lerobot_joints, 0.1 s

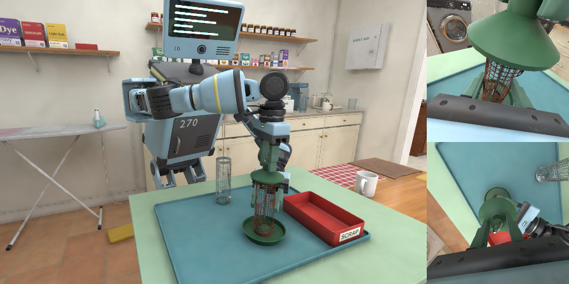R joints 116 12 -81 54 -94 99 154, 633 -118 223, 0 -1 -100, -92 39 0, 37. L joints 73 5 -55 70 -118 35 -22, 634 -120 100, 45 -79 -41, -87 -49 0, 55. Torso joints 433. Base. Camera 1006 -586 439, -77 58 -25, 60 80 0
{"right_j1.pos": 116.0, "right_j2.pos": 12.4, "right_j3.pos": -81.1, "right_j4.pos": 53.8, "right_j5.pos": -93.7, "right_j6.pos": 99.3, "right_j7.pos": 154.1, "right_grip.pos": 33, "left_j1.pos": 73.0, "left_j2.pos": 5.5, "left_j3.pos": -54.8, "left_j4.pos": 70.4, "left_j5.pos": -118.1, "left_j6.pos": 34.9, "left_j7.pos": -22.4, "left_grip.pos": 50, "t1.pos": 433.0, "forward.pos": 0.0, "left.pos": 0.0, "turn_left.pos": 0.0}

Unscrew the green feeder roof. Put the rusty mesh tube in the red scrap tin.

{"right_j1.pos": 116.0, "right_j2.pos": 12.2, "right_j3.pos": -81.1, "right_j4.pos": 53.4, "right_j5.pos": -93.8, "right_j6.pos": 99.2, "right_j7.pos": 154.2, "right_grip.pos": 33, "left_j1.pos": 72.9, "left_j2.pos": 5.5, "left_j3.pos": -54.9, "left_j4.pos": 70.0, "left_j5.pos": -118.1, "left_j6.pos": 34.9, "left_j7.pos": -22.6, "left_grip.pos": 41, "t1.pos": 432.8, "forward.pos": -0.2, "left.pos": -0.1, "turn_left.pos": 0.0}
